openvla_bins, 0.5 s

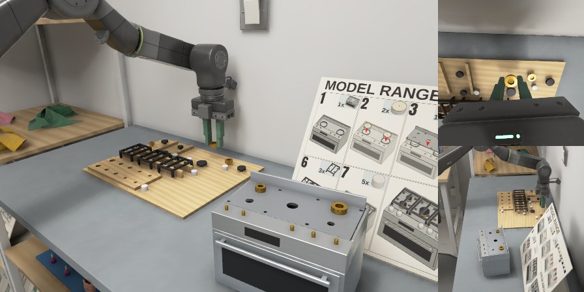R -13 -13 955, 4 93 36, 83 17 -53, 27. Base. Camera 393, -4 -93 -36

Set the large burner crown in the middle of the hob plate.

140 85 52 128 128 128 39 128 128 128
